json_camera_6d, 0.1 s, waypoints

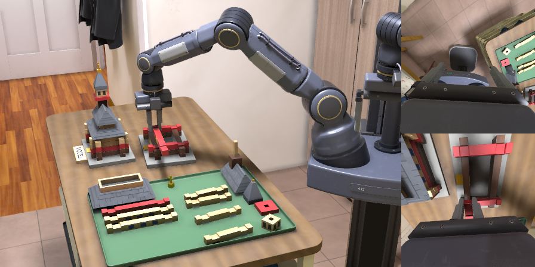R -148 -20 1792, 2 91 42, 97 -12 22, 18. L 417 -13 1254, 2 91 42, -97 -9 23, 110. Base. Camera 838, -1 -91 -42
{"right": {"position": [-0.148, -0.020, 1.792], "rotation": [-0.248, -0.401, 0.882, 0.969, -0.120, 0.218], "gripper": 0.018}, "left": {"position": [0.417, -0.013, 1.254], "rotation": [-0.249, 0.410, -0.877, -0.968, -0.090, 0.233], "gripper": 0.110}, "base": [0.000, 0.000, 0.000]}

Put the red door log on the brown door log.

{"right": {"position": [-0.155, -0.033, 1.819], "rotation": [-0.238, -0.404, 0.883, 0.971, -0.110, 0.211], "gripper": 0.008}, "left": {"position": [0.417, -0.014, 1.255], "rotation": [-0.249, 0.409, -0.878, -0.968, -0.090, 0.233], "gripper": 0.110}, "base": [0.000, 0.000, 0.000]}
